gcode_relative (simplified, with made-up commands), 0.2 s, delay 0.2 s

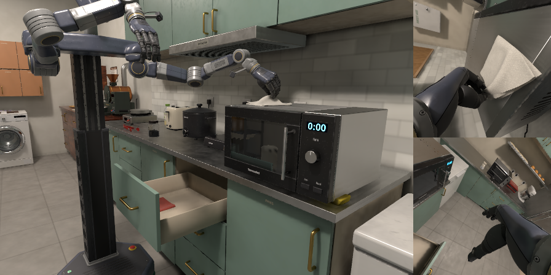R 538 61 1362, 0 0 -100, 100 0 0, 96, tips 15 -12 123, 21 106 124, 4 106 125, -13 107 122, -28 104 102. L 613 634 1230, 12 53 -84, -98 20 -1, 0, tips 16 -42 122, 21 -56 125, 4 -53 125, -12 -50 121, -28 -52 109. Camera 1411 -347 1271, -78 59 -19, 60 80 0

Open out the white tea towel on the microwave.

T2 G91 G1 X0.6 Y-0.9 Z5.8
T2 M100 (thumb) 0.0 -1.0 -0.6
T2 M100 (ring) 0.0 1.0 0.0
